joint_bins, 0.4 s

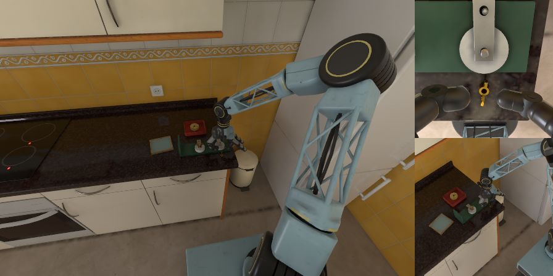R joints 42 42 55 114 133 -49 -46, 652 2 48, 1 -1 -100, -7 -100 1, 29, tips 0 -28 158, 30 124 158, 0 25 160, -30 124 157. Torso joints 508. Camera 21 190 763, 71 -12 -69, -17 -99 0

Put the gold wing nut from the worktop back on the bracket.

127 128 124 137 122 136 137 48 128 128 128 128 128 128 128 128 128 128 128 128 128
